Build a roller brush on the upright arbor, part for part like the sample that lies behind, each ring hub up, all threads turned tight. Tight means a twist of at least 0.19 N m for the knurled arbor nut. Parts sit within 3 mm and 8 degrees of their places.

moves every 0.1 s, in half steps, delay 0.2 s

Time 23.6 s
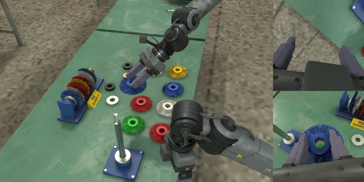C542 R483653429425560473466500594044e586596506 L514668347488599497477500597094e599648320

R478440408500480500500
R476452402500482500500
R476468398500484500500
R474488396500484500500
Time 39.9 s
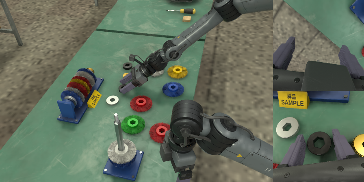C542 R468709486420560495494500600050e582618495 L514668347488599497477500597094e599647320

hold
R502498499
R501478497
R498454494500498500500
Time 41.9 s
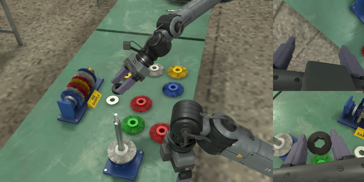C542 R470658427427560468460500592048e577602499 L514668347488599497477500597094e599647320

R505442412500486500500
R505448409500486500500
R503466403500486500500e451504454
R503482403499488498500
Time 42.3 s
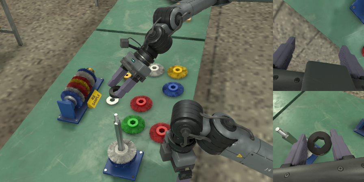C542 R471645408431560460450500587048e569603493 L514668347488599497477500597094e599647320

R504496417500490500500
R503504437500494500500
R501504466500496500500
hold
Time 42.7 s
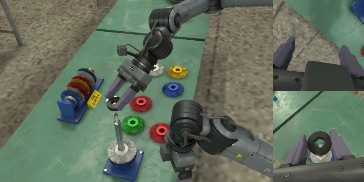C542 R472640387435560454442500582048e560605482 L514668347488599497477500597094e599648320

hold
hold
R502518499
R502536499500498500500
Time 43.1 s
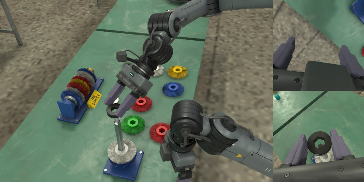C542 R472640383436560453441500581048e558606480 L514668347488599497477500597094e599648320

R502544499
R500542500
R500536500
R500532500
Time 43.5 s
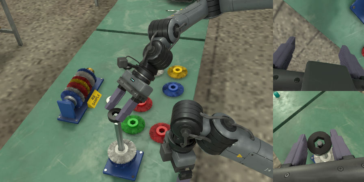C542 R472647383436560452440500580048e559608480 L514668347488599497477500597094e599648320

R500540500
R500554500
R500568500
R501574502
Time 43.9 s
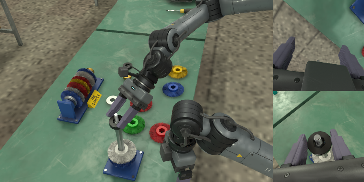C542 R472655383436560452440500580048e560612479 L514668347488599497477500597094e599648320

R501578502
R500578500
R500572500
R500560500
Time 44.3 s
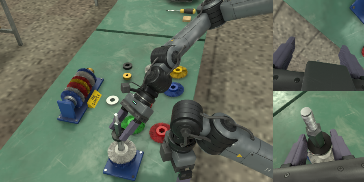C542 R472671383436560452440500580048e562618477 L514668347488599497477500597094e599648320

R500546500
R500530500500500500517
R500514500
hold
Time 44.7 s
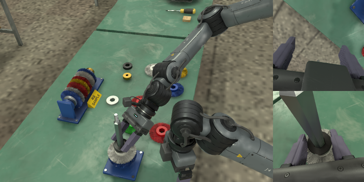C542 R472684383436560452440500580048e563623474 L514668347488599497477500597094e599648320

R501502502
hold
R500500500
hold
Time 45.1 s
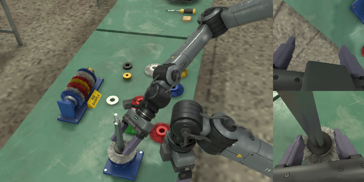C542 R472686383436560452440500580065e563624474 L514668347488599497477500597094e599648320

hold
hold
R518494512
R537488528
R552486551500504500500
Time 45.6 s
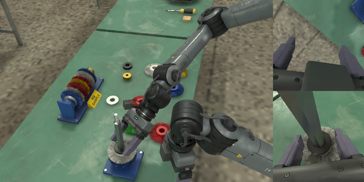C542 R473686383436560452440500580065e563624474 L514668347488599497477500597094e599648320

R561488567500508500500
R548498584500516500500
R530510596500524500500
R517520602500528500500
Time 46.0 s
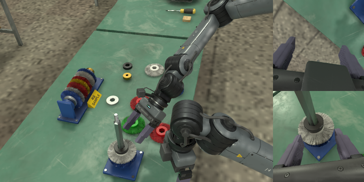C542 R484683395434560455444500583065e571619486 L514668347488599497477500597094e599648320

R509524605500532500500
R506526608500534500500
R506526608500534500500
R506528608500534500500
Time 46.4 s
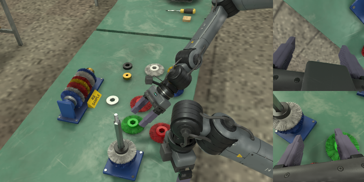C542 R488688418426560471464500593065e580615496 L514668347488599497477500597094e599648320

R508526606500534500500
R509526605500532500500
R507526602501532502500
R507522585501528502500
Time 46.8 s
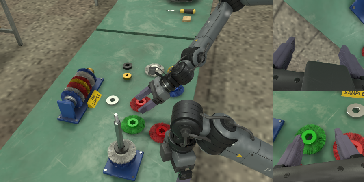C542 R489693442421561491488500599065e586611501 L514668347488599497477500597094e599648320

R505516564500520500500
R502508535500510500500
hold
hold
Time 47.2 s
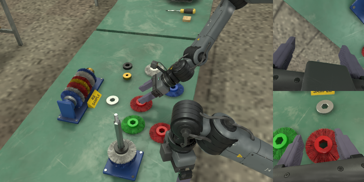C542 R491698459420560505506500600065e589610503 L514668347488599497477500597094e599648320

hold
hold
hold
R494516499
R490534500500498500500
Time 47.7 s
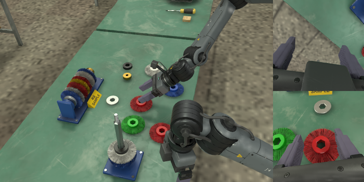C542 R491698459420560505507500600065e589610503 L514668347488599497477500597094e599648320

R490538500500496500500
R494534502500496500472e491516487
R498522501
R500510500
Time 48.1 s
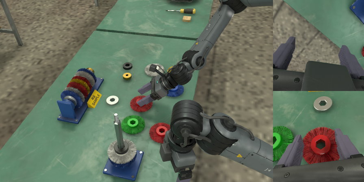C542 R489703459420560504505500600065e588614501 L514668347488599497477500597094e599648320

R500504500
hold
hold
R500500500500500500490
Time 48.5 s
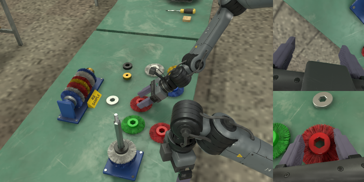C542 R489707459420560503504500600054e587615499 L514668347488599497477500597094e599647320

R500500500500500500490
R500496500500500500490
R499474498
R498450494500498500500
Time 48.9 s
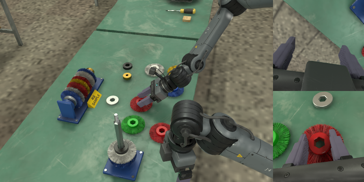C542 R489707459420560503504500600044e587615499 L514668347488599497477500597094e599647320

R492428474500490500500
R487416453500482500500
R486412437500474500500
R484414428500470500500
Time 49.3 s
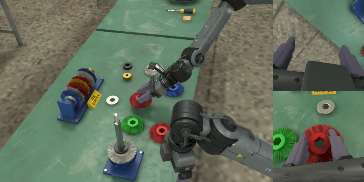C542 R488697457420560501501500600044e588610502 L514668347488599497477500597094e599647320

R483414426500470500500
R482414425500472500500
R482414425499472498500
R483416426499470498500
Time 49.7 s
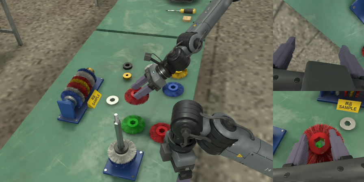C542 R485678442421560485481500598044e587602504 L514668347488599497477500597094e599647320

R486416427500470500500
R486416427500470500500
R485416425500470500500
R484416424500470500500
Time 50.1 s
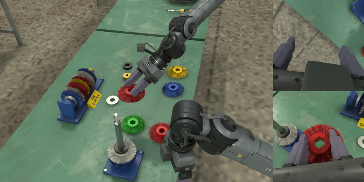C542 R482659425427560468460500592044e583599503 L514668347488599497477500597094e599647320

R482428418500472500500
R481442409500472500500
R480466400500472500500e437516444
R478490398500476500500e437514437
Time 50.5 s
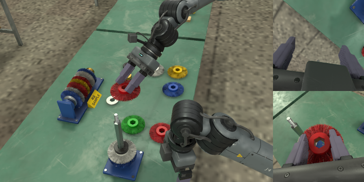C542 R478642408436560453440500580044e574600497 L514668347488599497477500597094e599647320

R480502412500482500500
R485502433498486501500
R492502464
R499502491500498500500
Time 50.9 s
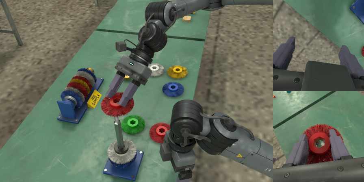C542 R474638387446560442427500568044e560603484 L514668347488599497477500597094e599647320

hold
hold
R500518500
R500536500500498500500
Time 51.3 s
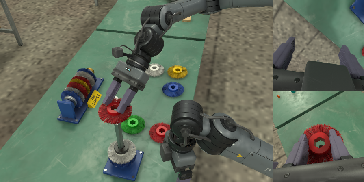C542 R473638383448560440424500565044e558604481 L514668347488599497477500597094e599647320

R500542500
R500540500
R500536500
R500530500
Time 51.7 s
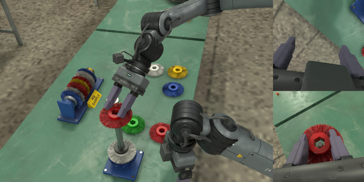C542 R473644383448560439424500565044e559607481 L514668347488599497477500597094e599647320

R500534500
R500542500
R500556500
R502570499
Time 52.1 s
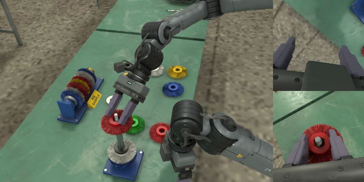C542 R473652383448560439424500565044e560610480 L514668347488599497477500597094e599647320

R502576499
R500574500
R501566502
R500554500
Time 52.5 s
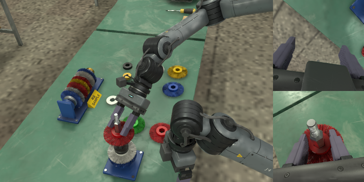C542 R473666383448560439424500565044e561615478 L514668347488599497477500597094e599647320

R500540500
R500528500500500500517
R500516500
hold
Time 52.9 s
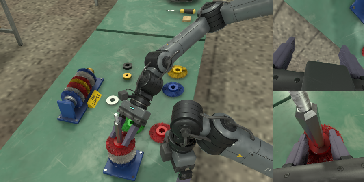C542 R473678383448560439424500565044e562620476 L514668347488599497477500597094e599647320

hold
hold
hold
hold
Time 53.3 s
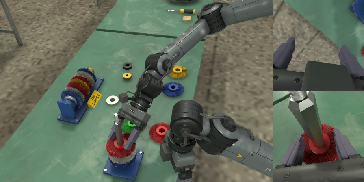C542 R473680383448560439424500565061e562621475 L514668347488599497477500597094e599647320

hold
R515494519
R533488541500500500503
R550486565500502500500
R557486580
R557494590500506500500
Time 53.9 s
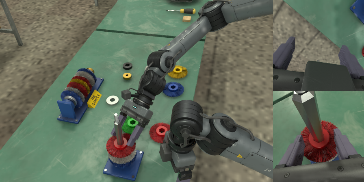C542 R476679387448560439424500565061e565619480 L514668346488599497477500597094e599647320

R553506595500510500500
R550516597499510498500
R545518597499510498500
R544518599500512500500
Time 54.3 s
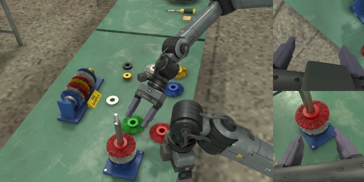C542 R488678406445560442427500568064e578611496 L514668347488599497477500597094e599647320

R545520600500512500500
R545520600500512500500
R545518597500512500500
R545520597500514500500
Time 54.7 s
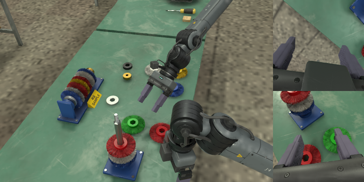C542 R498682428441561447433500574064e589600506 L514668347488599497477500597094e599647320

R545520600500514500500
R545520600500512500500
R545518600501512502500
R545520600501512502500
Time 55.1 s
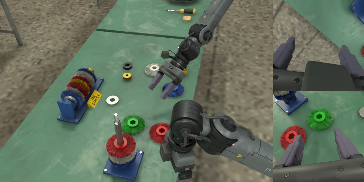C542 R509686449436561453441500581064e597588511 L514668347488599497477500597094e599647320

R547520599498512501500
R544520599500514500500
R545520600500514500500
R547518599500512500500
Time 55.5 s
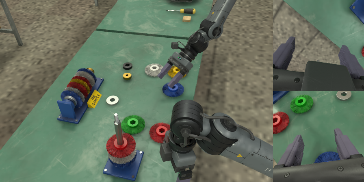C542 R519690472431560459449500586064e600581512 L514668347488599497477500597094e599647320

R547520599500512500500
R544520599500514500500
R542518593500512500500
R537516579500510500500
